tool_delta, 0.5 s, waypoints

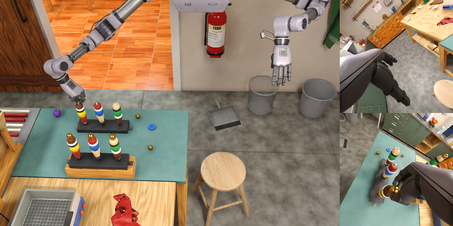R -544 1249 1274, -19 98 8, 91 20 -37, 21, tips 15 29 124, 22 65 125, 5 64 125, -12 43 56, -28 40 51. L 428 1048 1187, 0 100 0, 8 0 100, 96, tips 15 12 123, 26 -105 124, 5 -106 125, -16 -106 122, -40 -102 103. Base. Camera 1482, -3 73 68, 100 5 0

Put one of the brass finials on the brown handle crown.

R500501506500492466485t501514497i499493498m500493497r500500500l500500500 L500500500 B500500500
